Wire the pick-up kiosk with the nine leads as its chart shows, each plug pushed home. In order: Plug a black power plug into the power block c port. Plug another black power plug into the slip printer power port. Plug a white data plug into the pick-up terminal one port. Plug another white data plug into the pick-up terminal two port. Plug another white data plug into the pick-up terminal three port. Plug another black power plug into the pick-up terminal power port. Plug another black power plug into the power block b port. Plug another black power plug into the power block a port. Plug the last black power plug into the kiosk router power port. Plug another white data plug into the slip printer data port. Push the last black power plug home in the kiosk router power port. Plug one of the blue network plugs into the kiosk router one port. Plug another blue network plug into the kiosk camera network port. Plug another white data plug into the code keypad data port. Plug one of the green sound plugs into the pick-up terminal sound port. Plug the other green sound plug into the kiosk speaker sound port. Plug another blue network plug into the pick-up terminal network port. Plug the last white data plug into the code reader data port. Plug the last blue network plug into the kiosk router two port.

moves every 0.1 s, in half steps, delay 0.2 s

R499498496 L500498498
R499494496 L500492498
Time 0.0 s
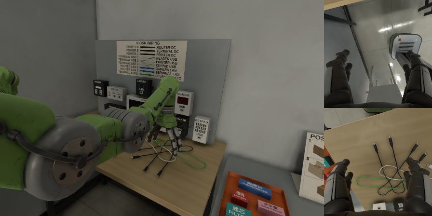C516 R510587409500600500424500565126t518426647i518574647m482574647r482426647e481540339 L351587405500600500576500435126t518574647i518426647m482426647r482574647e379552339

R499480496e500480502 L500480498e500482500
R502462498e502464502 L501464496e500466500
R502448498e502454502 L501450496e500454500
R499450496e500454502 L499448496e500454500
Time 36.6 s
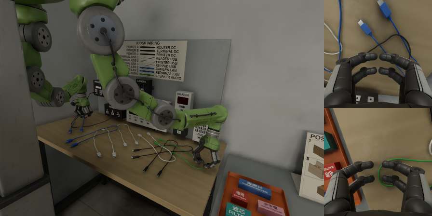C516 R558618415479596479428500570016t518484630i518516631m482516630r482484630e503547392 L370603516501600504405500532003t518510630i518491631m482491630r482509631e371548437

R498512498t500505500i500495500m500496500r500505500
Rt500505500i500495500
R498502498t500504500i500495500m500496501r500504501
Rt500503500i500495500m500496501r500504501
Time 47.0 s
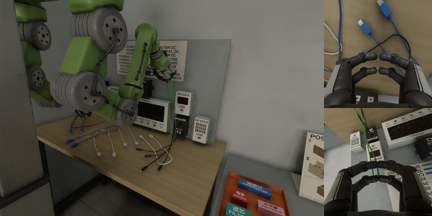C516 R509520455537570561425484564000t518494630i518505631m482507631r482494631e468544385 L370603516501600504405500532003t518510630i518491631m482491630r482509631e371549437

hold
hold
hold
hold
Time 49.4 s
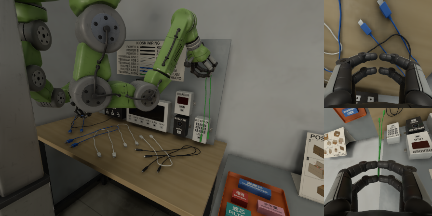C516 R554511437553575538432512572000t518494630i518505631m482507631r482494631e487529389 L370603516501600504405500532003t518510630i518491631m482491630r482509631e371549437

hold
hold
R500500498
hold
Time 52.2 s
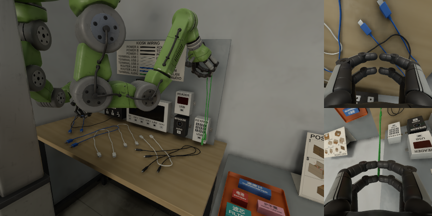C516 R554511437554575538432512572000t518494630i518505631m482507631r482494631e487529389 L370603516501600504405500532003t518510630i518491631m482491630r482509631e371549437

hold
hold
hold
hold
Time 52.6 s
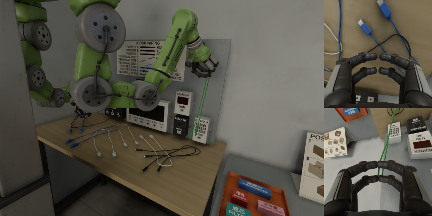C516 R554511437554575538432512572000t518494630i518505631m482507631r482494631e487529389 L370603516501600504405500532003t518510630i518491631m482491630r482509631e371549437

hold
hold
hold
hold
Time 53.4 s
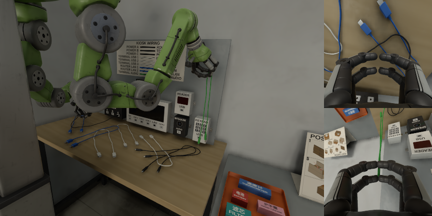C516 R554511437554575538432512572000t518494630i518505631m482507631r482494631e487529389 L370603516501600504405500532003t518510630i518491631m482491630r482509631e371549437

hold
hold
hold
hold
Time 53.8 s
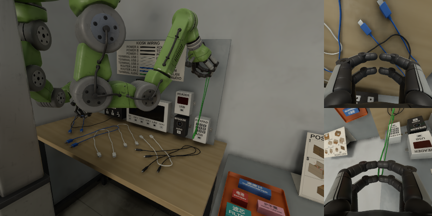C516 R554511437554575538432512572000t518494630i518505631m482507631r482494631e487529389 L370603516501600504405500532003t518510630i518491631m482491630r482509631e371549437

hold
hold
hold
hold
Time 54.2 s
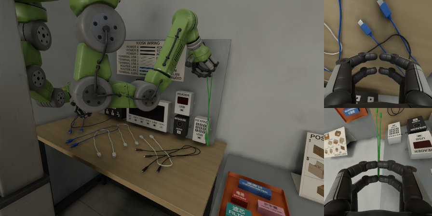C516 R554511437554575538432512572000t518494630i518505631m482507631r482494631e487529389 L370603516501600504405500532003t518510630i518491631m482491630r482509631e371549437

hold
hold
hold
hold
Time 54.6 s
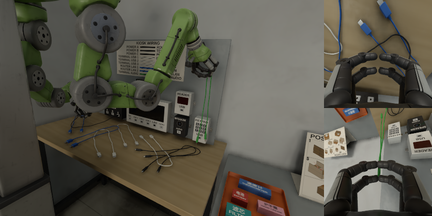C516 R554511437554575538432512572000t518494630i518505631m482507631r482494631e487529389 L370603516501600504405500532003t518510630i518491631m482491630r482509631e371549437

hold
hold
hold
hold
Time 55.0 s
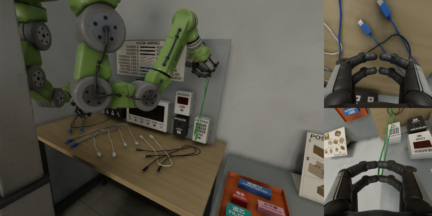C516 R554511437554575538432512572000t518494630i518505631m482507631r482494631e487529389 L370603516501600504405500532003t518510630i518491631m482491630r482509631e371549437

hold
hold
hold
hold
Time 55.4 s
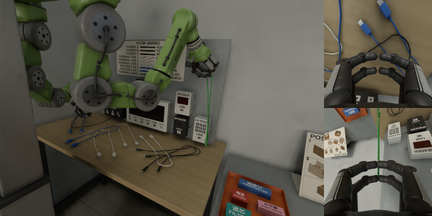C516 R554511437554575538432512572000t518494630i518505631m482507631r482494631e487529389 L370603516501600504405500532003t518510630i518491631m482491630r482509631e371549437

hold
hold
hold
hold
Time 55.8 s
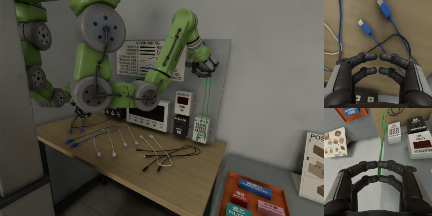C516 R554511437554575538432512572000t518494630i518505631m482507631r482494631e487529389 L370603516501600504405500532003t518510630i518491631m482491630r482509631e371549437

hold
hold
hold
hold
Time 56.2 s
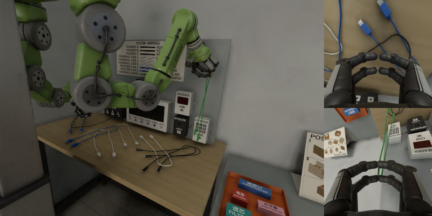C516 R554511437554575538432512572000t518494630i518505631m482507631r482494631e487529389 L370603516501600504405500532003t518510630i518491631m482491630r482509631e371549437

hold
hold
hold
hold
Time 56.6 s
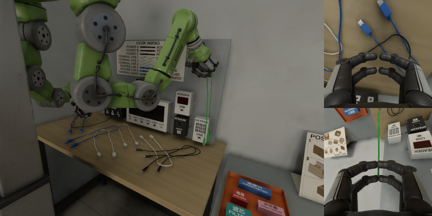C516 R554511437554575538432512572000t518494630i518505631m482507631r482494631e487529389 L370603516501600504405500532003t518510630i518491631m482491630r482509631e371549437

hold
hold
hold
hold
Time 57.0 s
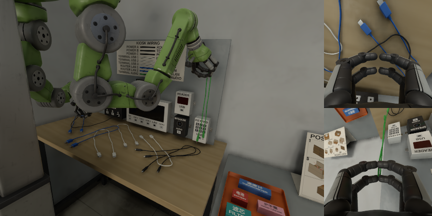C516 R554511437554575538432512572000t518494630i518505631m482507631r482494631e487529389 L370603516501600504405500532003t518510630i518491631m482491630r482509631e371549437

hold
hold
hold
hold
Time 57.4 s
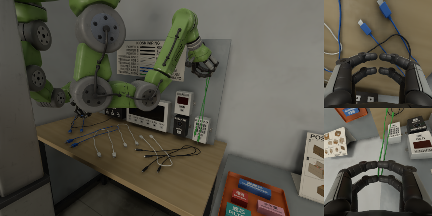C516 R554511437554575538432512572000t518494630i518505631m482507631r482494631e487529389 L370603516501600504405500532003t518510630i518491631m482491630r482509631e371549437

hold
hold
hold
hold
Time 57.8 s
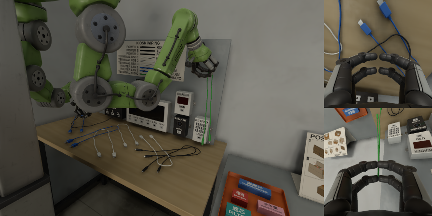C516 R554511437554575538432512572000t518494630i518505631m482507631r482494631e487529389 L370603516501600504405500532003t518510630i518491631m482491630r482509631e371549437

hold
hold
hold
hold
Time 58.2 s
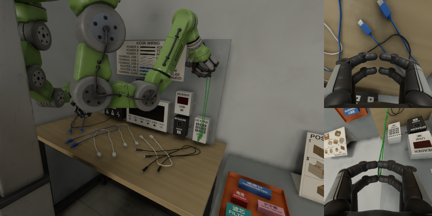C516 R554511437554575538432512572000t518494630i518505631m482507631r482494631e487529389 L370603516501600504405500532003t518510630i518491631m482491630r482509631e371549437

hold
hold
hold
hold
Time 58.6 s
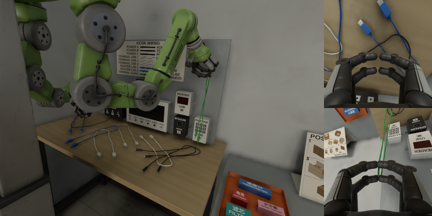C516 R554511437554575538432512572000t518494630i518505631m482507631r482494631e487529389 L370603516501600504405500532003t518510630i518491631m482491630r482509631e371549437

hold
hold
hold
hold
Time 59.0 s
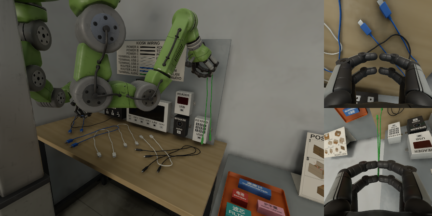C516 R554511437554575538432512572000t518494630i518505631m482507631r482494631e487529389 L370603516501600504405500532003t518510630i518491631m482491630r482509631e371549437

hold
hold
hold
hold
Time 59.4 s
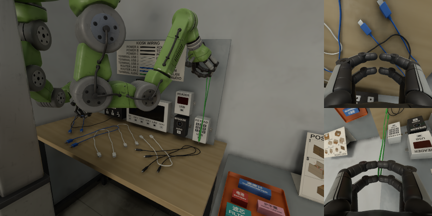C516 R554511437554575538432512572000t518494630i518505631m482507631r482494631e487529389 L370603516501600504405500532003t518510630i518491631m482491630r482509631e371549437

hold
hold
hold
hold
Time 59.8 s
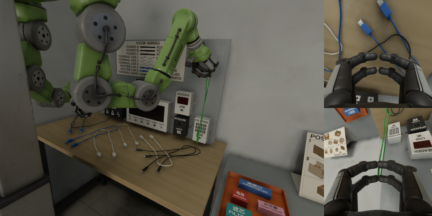C516 R554511437554575538432512572000t518494630i518505631m482507631r482494631e487529389 L370603516501600504405500532003t518510630i518491631m482491630r482509631e371549437

hold
hold
hold
hold
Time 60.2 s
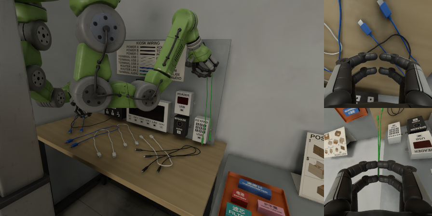C516 R554511437554575538432512572000t518494630i518505631m482507631r482494631e487529389 L370603516501600504405500532003t518510630i518491631m482491630r482509631e371549437

hold
hold
hold
hold
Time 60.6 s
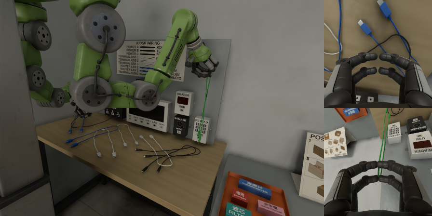C516 R554511437554575538432512572000t518494630i518505631m482507631r482494631e487529389 L370603516501600504405500532003t518510630i518491631m482491630r482509631e371549437

hold
hold
hold
hold
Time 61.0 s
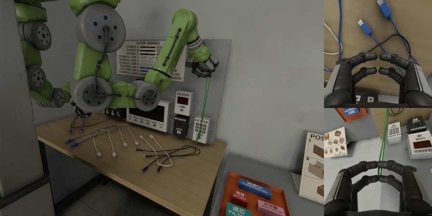C516 R554511437554575538432512572000t518494630i518505631m482507631r482494631e487529389 L370603516501600504405500532003t518510630i518491631m482491630r482509631e371549437

hold
hold
hold
hold
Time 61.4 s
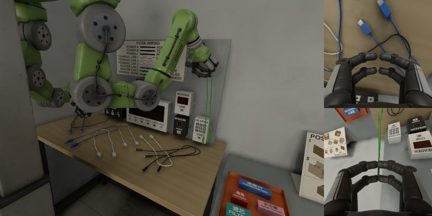C516 R554511437554575538432512572000t518494630i518505631m482507631r482494631e487529389 L370603516501600504405500532003t518510630i518491631m482491630r482509631e371549437

hold
hold
hold
hold
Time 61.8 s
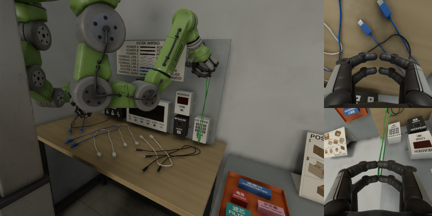C516 R554511437554575538432512572000t518494630i518505631m482507631r482494631e487529389 L370603516501600504405500532003t518510630i518491631m482491630r482509631e371549437

hold
hold
hold
hold
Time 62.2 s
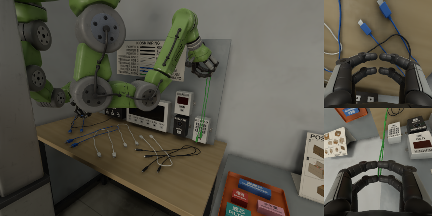C516 R554511437554575538432512572000t518494630i518505631m482507631r482494631e487529389 L370603516501600504405500532003t518510630i518491631m482491630r482509631e371549437

hold
R500502498500502502500
R502506500503506505500
R503512503506512509500
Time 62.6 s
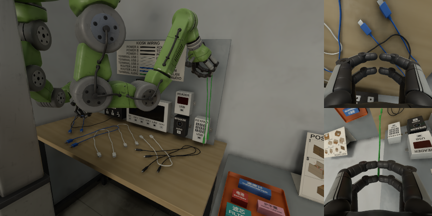C516 R555511437554575538432512573000t518494630i518505631m482507631r482494631e487529389 L370603516501600504405500532003t518510630i518491631m482491630r482509631e371549437

R505516505509520514500
R506518507514526517500
R506520509517532519500
R509522510517536523500
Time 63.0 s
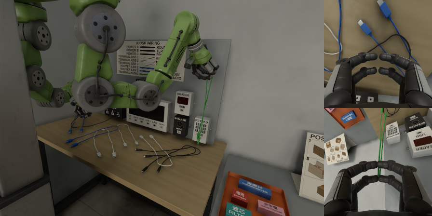C516 R556516438551578536444498583000t518494630i518505631m482507631r482494631e488530390 L370603516501600504405500532003t518510630i518491631m482491630r482509631e371549437

R511524512518538525500
R513530511520542526500
R513532513520546526500
R513530513520544524500
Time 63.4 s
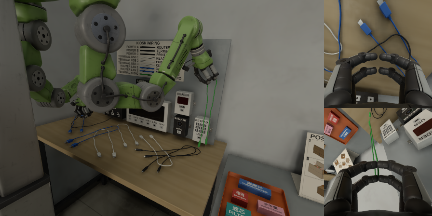C516 R558521441547582533469481593000t518494630i518505631m482507631r482494631e491531393 L370603516501600504405500532003t518510630i518491631m482491630r482509631e371549437

R511528512517542523500
R510522510515540521500
R508518508514536517500
R508516506513532513500
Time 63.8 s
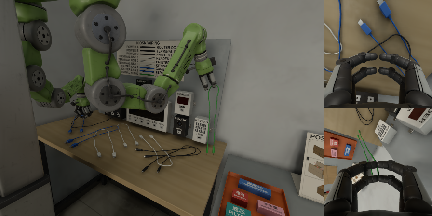C516 R561527444542586529504466594000t518494630i518505631m482507631r482494631e495533396 L370603516501600504405500532003t518510630i518491631m482491630r482509631e371549437

R507516505509526512500
R503522497504518509500
R497530486501510506500
R492540473499504504500
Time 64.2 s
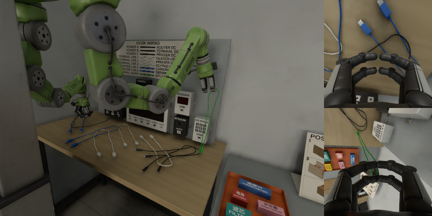C516 R562531445540588527525461589000t518494630i518505631m482507631r482494631e497534397 L370603516501600504405500532003t518510630i518491631m482491630r482509631e371549437

R487546462497502503500
R484550456495502503500
R481550453495500503500
R480556447493500504500
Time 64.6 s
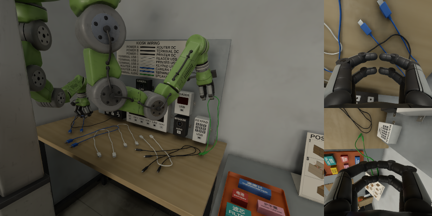C516 R560542437538589524528464589000t518494630i518505631m482507631r482494631e492541393 L370603516501600504405500532003t518510630i518491631m482491630r482509631e371549437

R476564442493500506500
R475570434491502506500
R473574426492502508500
R472574424490500510500
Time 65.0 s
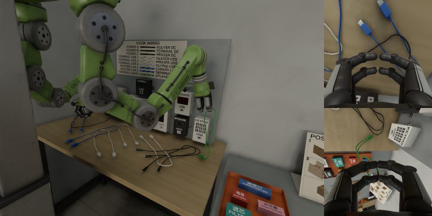C516 R555554426535591520530469590000t518494630i518505631m482507631r482494631e484549384 L370603516501600504405500532003t518510630i518491631m482491630r482509631e371549437

R470576425491498514500
R471576427492498520500
R472576424491500523500
R472574424491500525500
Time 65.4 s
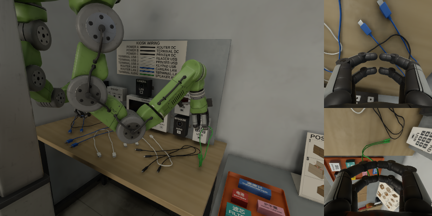C516 R549570410526595515531477592000t518494630i518505631m482507631r482494631e475555376 L370603516501600504405500532003t518510630i518491631m482491630r482509631e371549437

R473572426494498528500
R473572426495498530500
R473572426495500530500
R471574427495500532500
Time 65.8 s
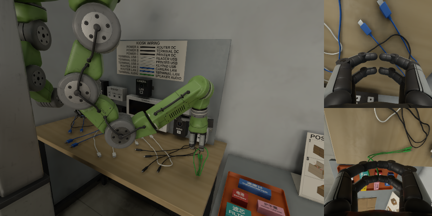C516 R543586395506599511534488593000t518494630i518505631m482507630r482493631e471556372 L370603516501600504405500532003t518510630i518491631m482491630r482509631e371549437

R473572426497500533500
R475572426499500531500
R476570430500500527500
R479558443500500518500
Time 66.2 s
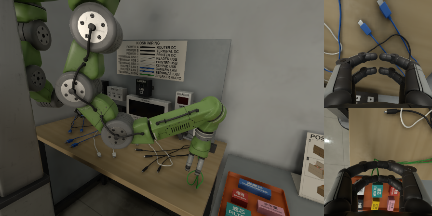C516 R536604377480598510536498593000t518494630i518505631m482507630r482493631e472555370 L370603516501600504405500532003t518510630i518491631m482491630r482509631e371549437

R482546455500500510500
R486534464
R487530470500500500500
R490528474500500500500
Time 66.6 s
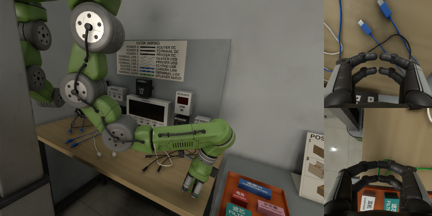C516 R532613369473596511536500593000t518494630i518505631m482507630r482493631e472557368 L370603516501600504405500532003t518510630i518491631m482491630r482509631e371549437

R490528474
R491526477
R494522483500500500500
R498512490t500501497i500495495m500495495r500505495
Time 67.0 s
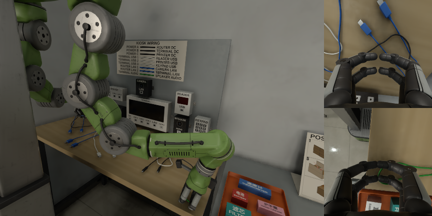C516 R530619364473596511536499593000t518494630i518505631m482507630r482493631e471559368 L370603516501600504405500532003t518510630i518491631m482491630r482509631e371549437

Rt500489501i500511499m500510499r500490499
R498502498t500480500i500522500m500519500r500480500
Rt500481501i500523501m500521502r500478501
Rt500488500m500514501
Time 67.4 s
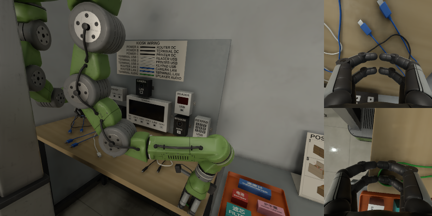C516 R530620363473596511536499593012t518484631i518512630m482514629r482487629e471559367 L370603516501600504405500532003t518510630i518491631m482491630r482509631e371549437

Ri500507500m500508501r500489501
Rm500506501r500492501
R498500500
R498502502
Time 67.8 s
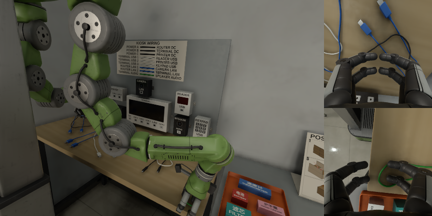C516 R530620363473596511536500593040t518472631i518528631m482528630r482471630e471559367 L370603516501600504405500532003t518510630i518491631m482491630r482509631e371549437

R501502504r500500501
Rr500503500
R500500502r500504500
R500500502
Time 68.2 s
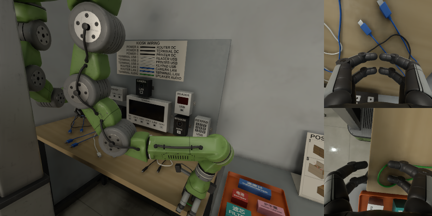C516 R530620364473596511536499593040t518472631i518528631m482528630r482468631e471559367 L370603516501600504405500532003t518510630i518491631m482491630r482509631e371549437

R501500504m500502502r500505499
R501500506m500502502
Rr500507499
R501500506r500508498
R502492508r500509498
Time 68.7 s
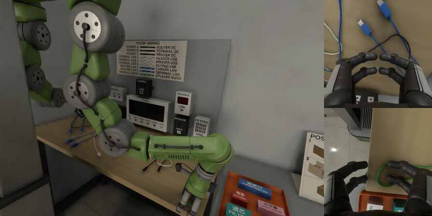C516 R531620364473596511536500593040t518472631i518528631m482528630r482467632e471559368 L370603516501600504405500532003t518510630i518491631m482491630r482509631e371549437

R502484508m500502502r500510497
R502474508m500499500r500512496
R502468508m500498499r500506498
R502460510r500498501
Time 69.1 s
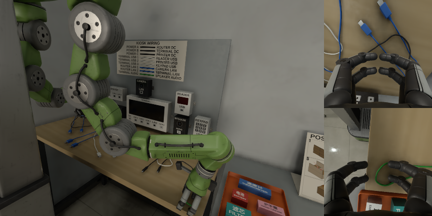C516 R531617366473596511536500593040t518472631i518528631m482530632r482475630e472559368 L370603516501600504405500532003t518510630i518491631m482491630r482509631e371549437

R503454512r500496501
R504458509r500496501
R502468508
R501484504e504476501 Le500502500
